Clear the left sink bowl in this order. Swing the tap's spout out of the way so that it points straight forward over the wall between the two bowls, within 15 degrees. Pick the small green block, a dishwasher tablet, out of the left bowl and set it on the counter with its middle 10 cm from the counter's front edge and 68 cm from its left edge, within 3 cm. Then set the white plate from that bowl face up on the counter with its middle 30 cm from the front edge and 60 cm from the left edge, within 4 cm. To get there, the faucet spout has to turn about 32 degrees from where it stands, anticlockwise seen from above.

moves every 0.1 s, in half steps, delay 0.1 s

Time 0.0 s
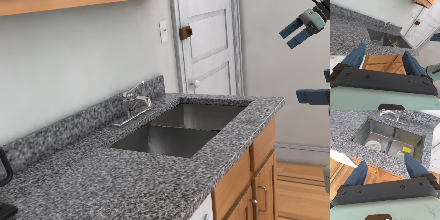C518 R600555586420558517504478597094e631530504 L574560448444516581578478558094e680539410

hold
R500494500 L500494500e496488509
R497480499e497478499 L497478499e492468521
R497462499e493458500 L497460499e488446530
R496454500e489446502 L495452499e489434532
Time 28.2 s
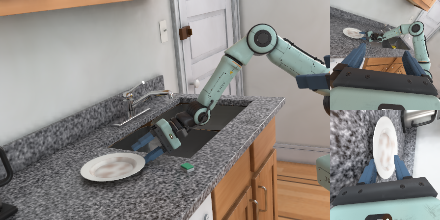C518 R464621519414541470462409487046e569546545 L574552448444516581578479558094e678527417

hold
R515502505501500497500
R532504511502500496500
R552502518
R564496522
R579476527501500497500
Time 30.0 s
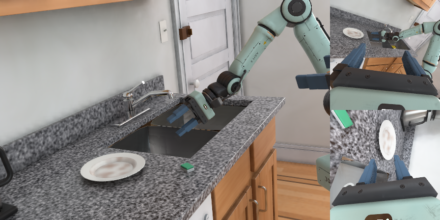C518 R494605529417547470456412485046e598527553 L574552448444516581578479558094e678527417

hold
hold
hold
hold
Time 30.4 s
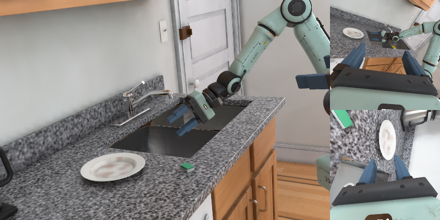C518 R494605529417547470456412485046e598527553 L574552448444516581578479558094e678527417

hold
hold
hold
hold
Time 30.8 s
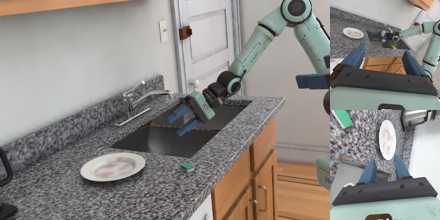C518 R494605529417547470456412485046e598527553 L574552448444516581578479558094e678527417

done
